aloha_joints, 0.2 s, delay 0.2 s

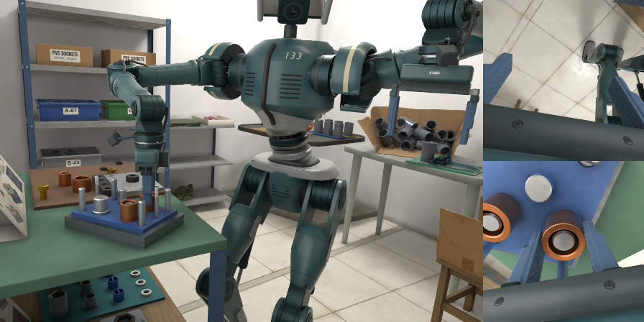R joints 83 33 -98 98 -98 79 -65, 459 -123 72, 1 0 -100, -76 -65 -1, 43. L joints 30 115 -21 122 114 -88 21, 293 425 279, 0 0 -100, 0 -100 0, 110. Torso joints 380. Base. Camera 1037 505 361, -82 -53 -22, -55 83 5
[0.515, 2.000, -0.364, 2.126, 1.984, -1.532, 0.362, 1.00, 1.445, 0.583, -1.706, 1.703, -1.709, 1.376, -1.134, 0.40, 0.380, 0.000, 0.000, 0.000]

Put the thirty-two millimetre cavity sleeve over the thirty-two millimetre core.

[0.515, 2.000, -0.364, 2.125, 1.985, -1.532, 0.362, 1.00, 1.441, 0.581, -1.708, 1.701, -1.712, 1.373, -1.134, 0.53, 0.380, 0.000, 0.000, 0.000]
